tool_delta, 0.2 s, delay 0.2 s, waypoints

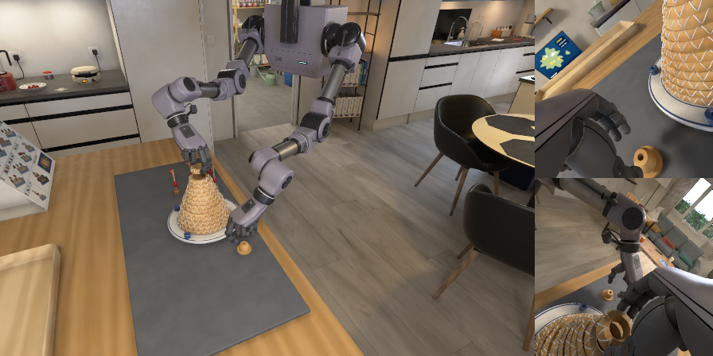R -214 497 878, 0 100 0, 72 0 -70, 45, tips 15 16 125, 23 76 126, 5 75 125, -12 43 56, -28 40 51. L -67 657 731, 0 100 0, 90 0 43, 42, tips 15 -18 125, 23 -76 125, 5 -75 125, -11 -40 66, -27 -38 60. Base. Camera 1583, 0 53 85, 100 -1 0

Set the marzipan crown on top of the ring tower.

R498500516499504500486t501513498i499494499m500495499r500500500l500500500 L500500519500500500501i500500500m500500500r500500499l500500500 B500500500
